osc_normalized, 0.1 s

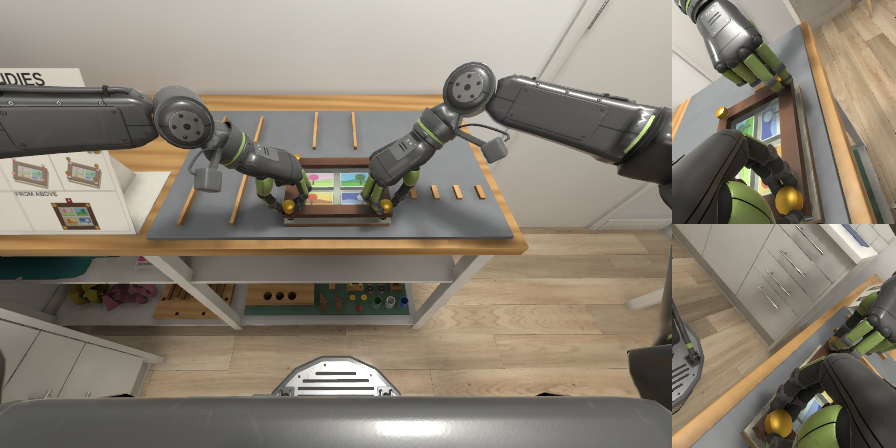R 426 -102 69, -1 0 -100, -31 95 0, 16, tips 15 33 123, 24 65 125, 6 64 124, -10 40 61, -21 40 55. L 422 95 69, -1 0 -100, -30 95 0, 18, tips 16 -32 123, 23 -64 125, 6 -65 125, -10 -40 61, -21 -40 55. Base. Head 0 54. Camera 97 0 455, 59 0 -81, 0 -100 0

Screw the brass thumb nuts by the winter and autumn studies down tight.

[0.000, -0.008, 0.000, -0.010, 0.001, -0.016, 0.97, 0.000, 0.000, 0.000, 0.000, 0.000, 0.000, 0.003, -0.008, 0.003, 0.000, 0.006, -0.005, 0.001, 0.002, -0.008, -0.001, 0.010, 0.000, 0.000, 0.000, 0.000, 0.94, 0.000, 0.000, 0.000, 0.000, 0.000, 0.000, 0.000, 0.000, 0.000, 0.000, 0.000, 0.000, -0.001, -0.001, -0.007, 0.000, 0.000, 0.000, 0.000, 0.000]
